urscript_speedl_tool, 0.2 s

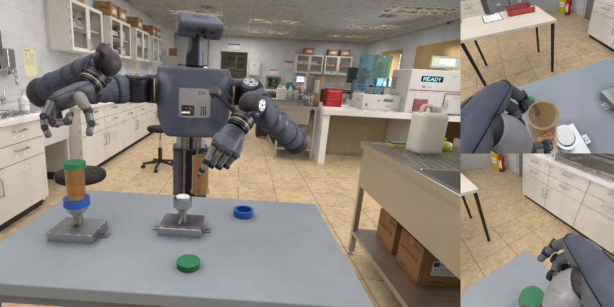R -364 146 721, 24 87 -44, -88 1 -47, 47, tips 15 5 123, 15 89 124, 6 43 74, -10 40 66, -21 39 59. L -57 234 772, -51 86 4, 8 0 100, 22, tips 15 -22 124, 15 -72 125, 6 -45 63, -10 -43 56, -22 -42 51. Base. Camera 408, 1 24 97, 100 -5 0

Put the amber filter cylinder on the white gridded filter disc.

speedl(in_tool([0.000, 0.000, 0.000, 0.00, 0.00, 0.00]), a=5) # right
rq_move(130) # right
set_thumb([0.000, 0.000, 0.000]) # right
set_index([0.000, 0.000, 0.000]) # right
set_middle([0.000, 0.000, 0.000]) # right
set_ring([0.000, 0.000, 0.000]) # right
set_little([0.000, 0.000, 0.000]) # right
speedl(in_tool([0.075, 0.004, 0.065, 0.02, 0.04, 0.01]), a=5) # left
rq_move(237) # left
set_thumb([0.000, 0.000, 0.000]) # left
set_index([0.000, 0.000, 0.000]) # left
set_middle([0.000, 0.000, 0.000]) # left
set_ring([0.000, 0.000, 0.000]) # left
set_little([0.000, 0.000, 0.000]) # left
set_base([0.000, 0.000, 0.00])
